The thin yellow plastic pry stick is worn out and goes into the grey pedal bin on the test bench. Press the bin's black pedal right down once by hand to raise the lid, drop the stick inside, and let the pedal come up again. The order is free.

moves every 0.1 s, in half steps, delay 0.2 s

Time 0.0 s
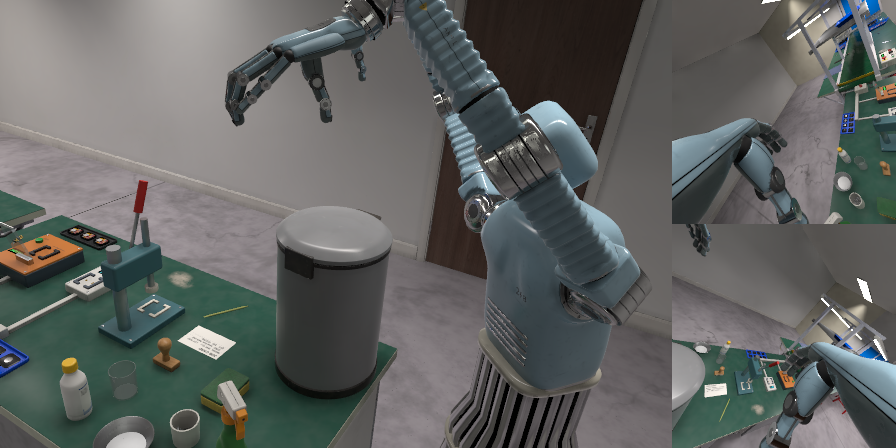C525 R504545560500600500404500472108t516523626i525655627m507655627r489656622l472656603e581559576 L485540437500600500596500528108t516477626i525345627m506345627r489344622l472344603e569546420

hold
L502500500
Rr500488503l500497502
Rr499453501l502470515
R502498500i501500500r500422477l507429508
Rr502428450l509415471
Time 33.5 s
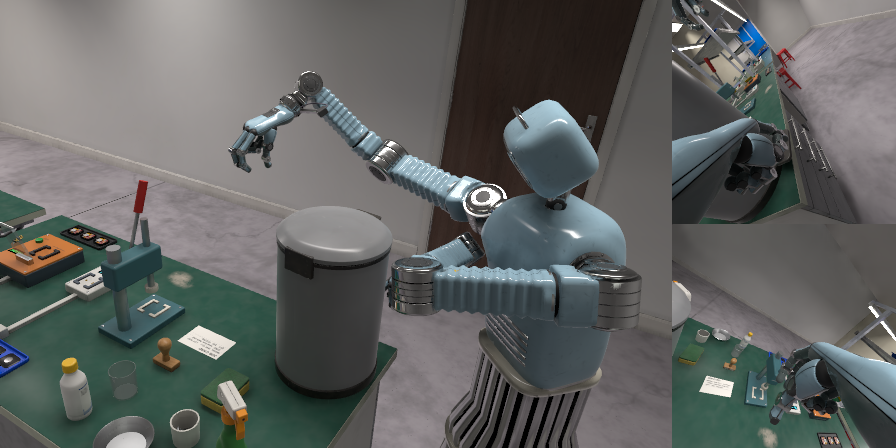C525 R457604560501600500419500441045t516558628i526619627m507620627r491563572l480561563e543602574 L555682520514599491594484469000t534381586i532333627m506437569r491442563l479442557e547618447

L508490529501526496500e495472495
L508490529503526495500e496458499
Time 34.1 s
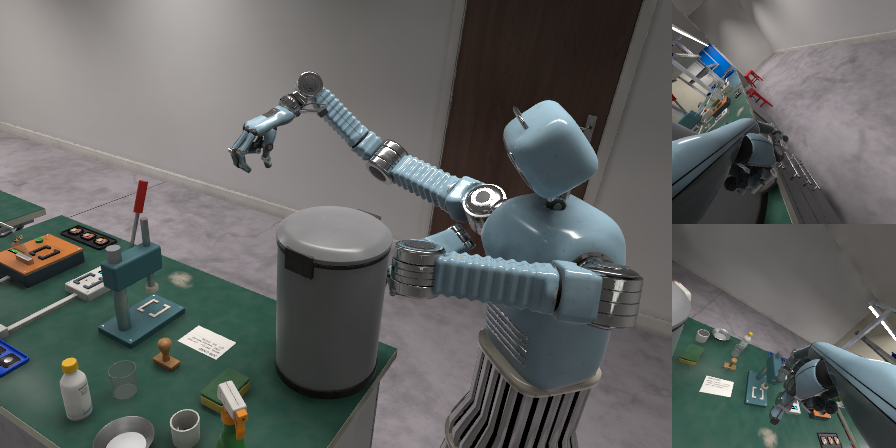C525 R457604560501600500419501441045t516558628i526619627m507620627r491563572l480561563e543602574 L557679530517598487579478442000t534381586i532333627m506437569r491442563l479442557e546609447

L508490529503524495500e500472502
L505492523501522496500e504472507
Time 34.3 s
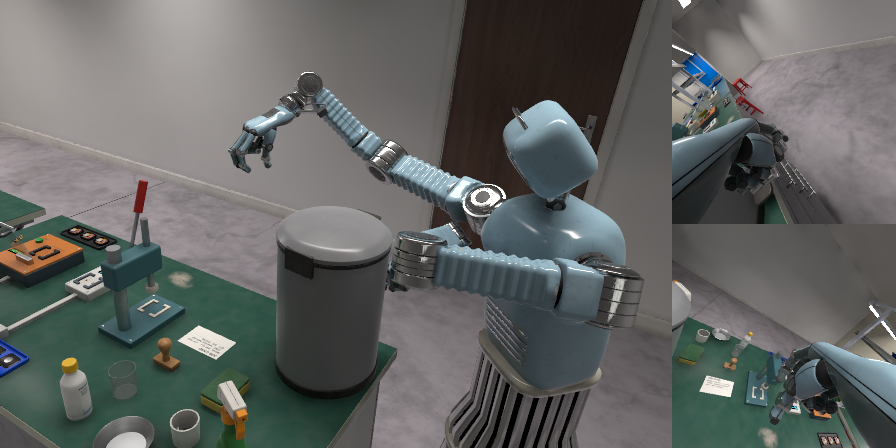C525 R457604560501600500419501441045t516558628i526619627m507620627r491563572l480561563e543602574 L558678533517597485572477434000t534381586i532333627m506437569r491442563l479442557e546605448

L504494518501516496500e503476503
L504496507502508498500
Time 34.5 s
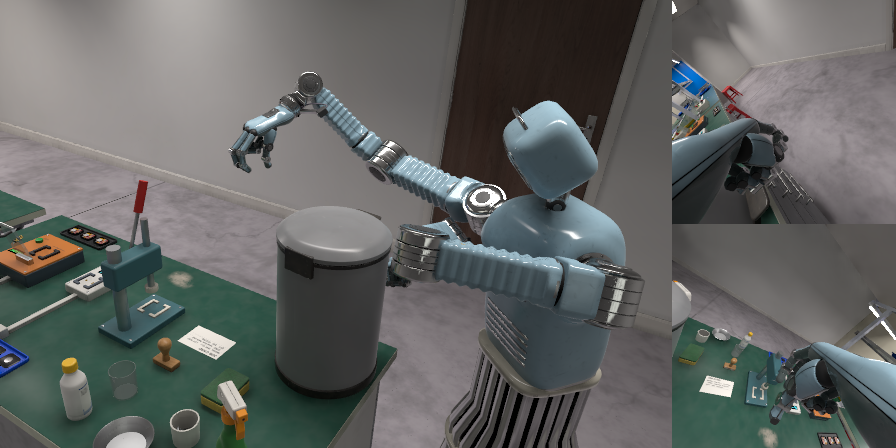C525 R457604560501600500419501441045t516558628i526619627m507620627r491563572l480561563e542602574 L559677536517597484565476427000t534381586i532333627m506437569r491442563l479442557e546602449

hold
hold
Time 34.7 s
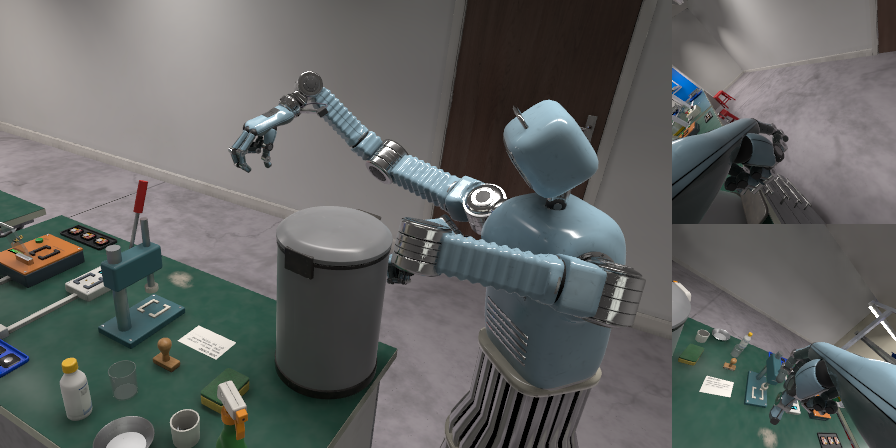C525 R457604560501600500419500441045t516558628i526619627m507620627r491563572l480561563e543602574 L559677538518597483560476424000t534381586i532333627m506437569r491442563l479442557e547599449

L502500500
hold
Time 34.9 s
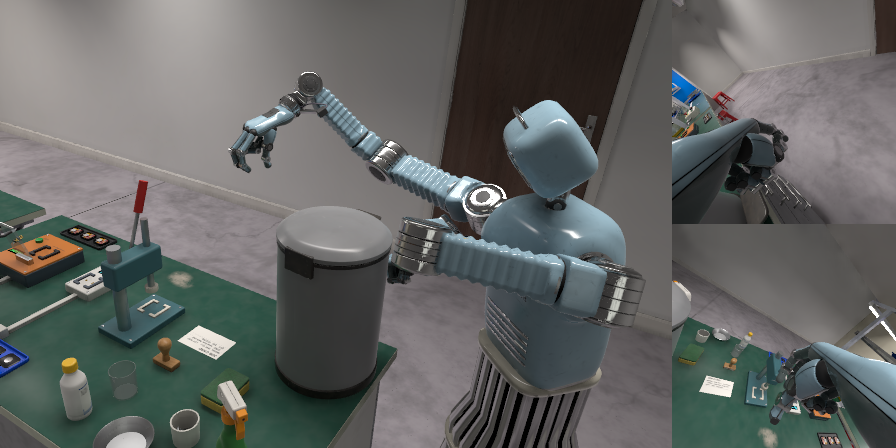C525 R457604560501600500419501441045t516558628i526619627m507620627r491563572l480561563e543602574 L559677538518597483560476424000t534381586i532333627m506437569r491442563l479442557e547599449

hold
hold
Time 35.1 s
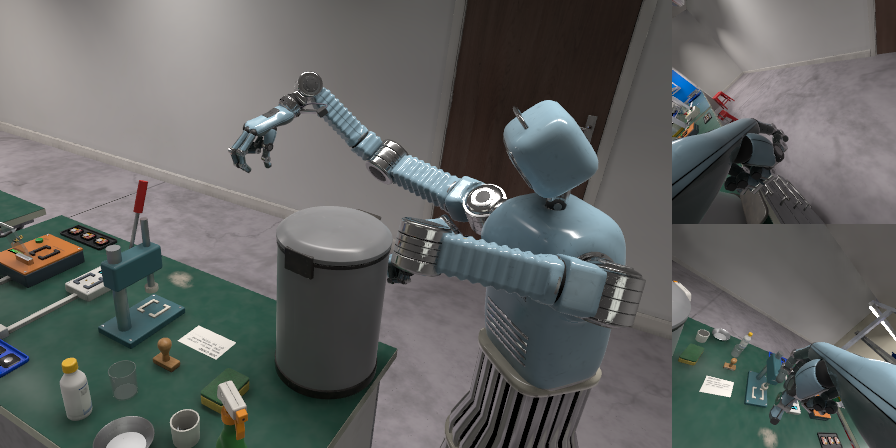C525 R457604560501600500419501441045t516558628i526619627m507620627r491563572l480561563e543602574 L559677538518597483560476424000t534381586i532333627m506437569r491442563l479442557e547599449

hold
hold
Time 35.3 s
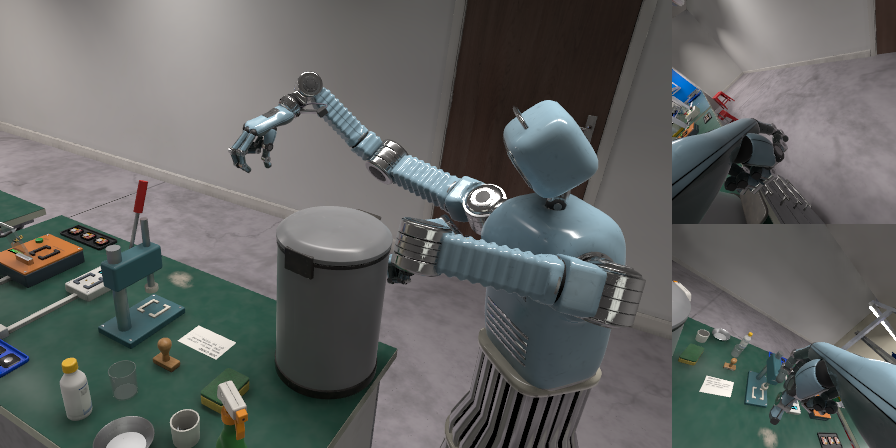C525 R457604560501600500419501441045t516558628i526619627m507620627r491563572l480561563e543602574 L559677538518597483560476424000t534381586i532333627m506437569r491442563l479442557e547599449

hold
hold
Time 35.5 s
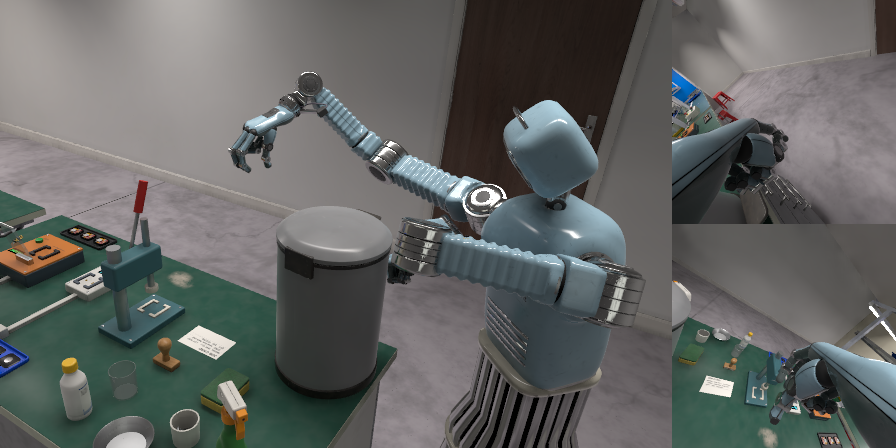C525 R457604560501600500419501441045t516558628i526619627m507620627r491563572l480561563e543602574 L559677538518597483560476424000t534381586i532333627m506437569r491442563l479442557e547599449

done
